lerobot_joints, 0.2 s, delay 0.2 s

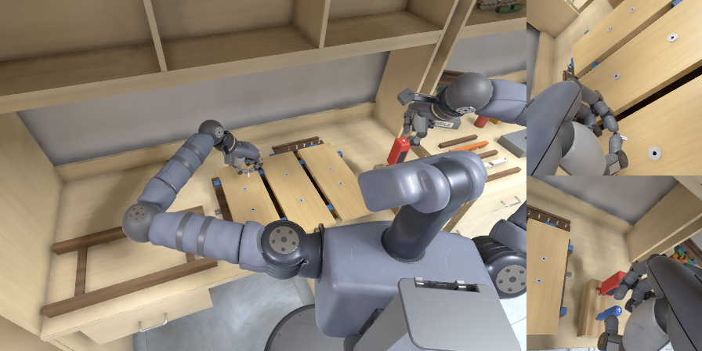R joints 145 35 -87 116 -70 95 -98, 360 -81 1135, 0 0 -100, 100 0 0, 10, tips 18 29 106, 18 65 108, 6 43 74, -10 40 66, -22 39 59. L joints 97 86 -88 110 117 -69 -41, 437 347 892, 1 0 -100, -47 88 -1, 0, tips 18 -35 107, 19 -54 109, 7 -44 68, -10 -41 61, -21 -40 55. Torso joints 533. Base. Camera -271 243 1624, 69 5 -72, 8 -100 1
{"right_j1.pos": 145.5, "right_j2.pos": 35.4, "right_j3.pos": -87.1, "right_j4.pos": 116.3, "right_j5.pos": -70.5, "right_j6.pos": 95.1, "right_j7.pos": -97.7, "right_grip.pos": 11, "right_thumb_x.pos": 17.5, "right_thumb_y.pos": 29.1, "right_thumb_z.pos": 106.3, "right_index_x.pos": 17.7, "right_index_y.pos": 65.2, "right_index_z.pos": 107.8, "right_middle_x.pos": 6.2, "right_middle_y.pos": 43.3, "right_middle_z.pos": 74.2, "right_ring_x.pos": -9.8, "right_ring_y.pos": 39.9, "right_ring_z.pos": 66.1, "right_little_x.pos": -21.7, "right_little_y.pos": 39.1, "right_little_z.pos": 59.4, "left_j1.pos": 97.1, "left_j2.pos": 86.4, "left_j3.pos": -87.8, "left_j4.pos": 110.1, "left_j5.pos": 116.8, "left_j6.pos": -68.9, "left_j7.pos": -40.6, "left_grip.pos": 0, "left_thumb_x.pos": 17.7, "left_thumb_y.pos": -34.9, "left_thumb_z.pos": 106.8, "left_index_x.pos": 19.4, "left_index_y.pos": -54.0, "left_index_z.pos": 108.5, "left_middle_x.pos": 6.6, "left_middle_y.pos": -43.7, "left_middle_z.pos": 68.2, "left_ring_x.pos": -9.5, "left_ring_y.pos": -40.8, "left_ring_z.pos": 60.9, "left_little_x.pos": -21.2, "left_little_y.pos": -40.1, "left_little_z.pos": 54.7, "t1.pos": 533.0, "forward.pos": 0.0, "left.pos": 0.0, "turn_left.pos": 0.0}

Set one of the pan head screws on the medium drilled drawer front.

{"right_j1.pos": 145.6, "right_j2.pos": 35.4, "right_j3.pos": -87.1, "right_j4.pos": 116.4, "right_j5.pos": -70.5, "right_j6.pos": 95.1, "right_j7.pos": -97.6, "right_grip.pos": 10, "right_thumb_x.pos": 17.5, "right_thumb_y.pos": 29.2, "right_thumb_z.pos": 106.3, "right_index_x.pos": 17.7, "right_index_y.pos": 65.3, "right_index_z.pos": 107.8, "right_middle_x.pos": 6.1, "right_middle_y.pos": 43.3, "right_middle_z.pos": 74.3, "right_ring_x.pos": -9.9, "right_ring_y.pos": 39.8, "right_ring_z.pos": 66.0, "right_little_x.pos": -21.2, "right_little_y.pos": 39.0, "right_little_z.pos": 59.0, "left_j1.pos": 93.6, "left_j2.pos": 90.3, "left_j3.pos": -89.2, "left_j4.pos": 111.8, "left_j5.pos": 118.6, "left_j6.pos": -68.2, "left_j7.pos": -48.9, "left_grip.pos": 0, "left_thumb_x.pos": 17.5, "left_thumb_y.pos": -36.9, "left_thumb_z.pos": 106.2, "left_index_x.pos": 19.8, "left_index_y.pos": -51.2, "left_index_z.pos": 107.1, "left_middle_x.pos": 6.6, "left_middle_y.pos": -43.7, "left_middle_z.pos": 68.5, "left_ring_x.pos": -9.6, "left_ring_y.pos": -40.9, "left_ring_z.pos": 60.8, "left_little_x.pos": -21.0, "left_little_y.pos": -40.1, "left_little_z.pos": 54.5, "t1.pos": 533.0, "forward.pos": 0.0, "left.pos": 0.0, "turn_left.pos": 0.0}
